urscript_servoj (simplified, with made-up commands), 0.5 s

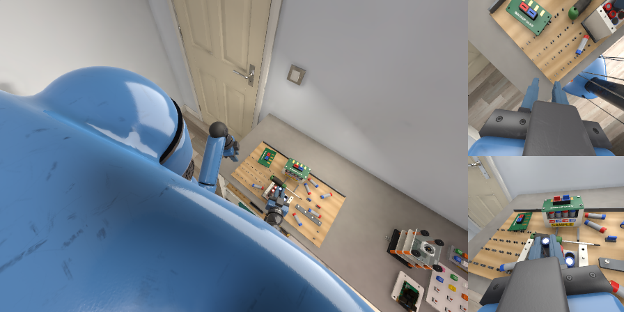R joints -52 -21 98 -72 -33 82, 404 17 96, 89 31 -34, 33 -94 -1, 17. L joints 28 -8 124 20 -111 -72, 378 294 156, 20 -25 -95, -79 -61 0, 30. Torso joints 766. Base. Camera 79 43 874, 36 32 -88, 66 -75 0
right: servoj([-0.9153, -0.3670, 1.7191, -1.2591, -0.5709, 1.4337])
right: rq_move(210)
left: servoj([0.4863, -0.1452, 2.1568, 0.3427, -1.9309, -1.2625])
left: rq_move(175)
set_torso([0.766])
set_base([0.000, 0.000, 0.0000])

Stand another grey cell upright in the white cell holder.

right: servoj([-0.9162, -0.3713, 1.7390, -1.2382, -0.6037, 1.3581])
right: rq_move(169)
